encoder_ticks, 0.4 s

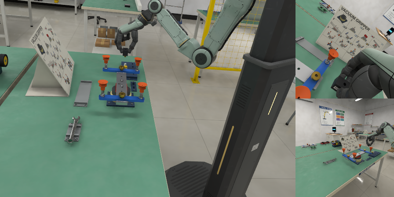R joints -26 12 116 22 -93 -27, 498 310 981, 2 5 -100, 48 88 5, 19, tips 20 37 148, 30 75 150, 7 75 150, -14 51 68. Torso joints 703. Base. Camera -626 1004 1432, 69 -54 -48, -56 -82 11
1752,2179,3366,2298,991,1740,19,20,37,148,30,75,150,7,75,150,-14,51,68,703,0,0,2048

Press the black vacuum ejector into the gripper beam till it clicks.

1604,2128,3452,2215,993,1862,4,24,74,132,28,54,143,7,56,141,-14,51,68,703,0,0,2048
